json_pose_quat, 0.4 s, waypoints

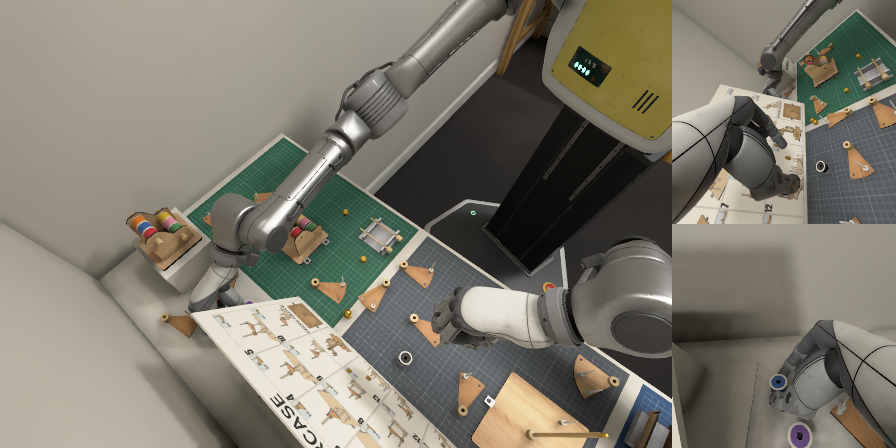R 875 -90 17, 5 58 -82, 100 -9 0, 10, tips 15 31 134, 17 68 136, 7 47 80, -11 43 71. L 569 160 173, 24 3 -97, -59 80 -12, 24, tips 14 -23 134, 16 -79 135, 7 -47 80, -11 -44 72. Base. Camera 773 181 737, -24 -43 -87, -84 55 -4
{"right": {"position": [0.875, -0.090, 0.017], "rotation": [0.204, -0.702, -0.644, -0.226], "gripper": 0.010, "thumb": [0.015, 0.031, 0.134], "index": [0.017, 0.068, 0.136], "middle": [0.007, 0.047, 0.080], "ring": [-0.011, 0.043, 0.071]}, "left": {"position": [0.569, 0.160, 0.173], "rotation": [0.119, -0.315, 0.941, -0.022], "gripper": 0.024, "thumb": [0.014, -0.023, 0.134], "index": [0.016, -0.079, 0.135], "middle": [0.007, -0.047, 0.080], "ring": [-0.011, -0.044, 0.072]}, "base": [0.000, 0.000, 0.000]}

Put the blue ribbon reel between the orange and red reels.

{"right": {"position": [0.875, -0.090, 0.032], "gripper": 0.000, "thumb": [0.015, 0.035, 0.133], "index": [0.017, 0.063, 0.134], "middle": [0.007, 0.047, 0.075], "ring": [-0.011, 0.044, 0.066]}, "left": {"index": [0.016, -0.078, 0.135], "middle": [0.006, -0.047, 0.080]}}
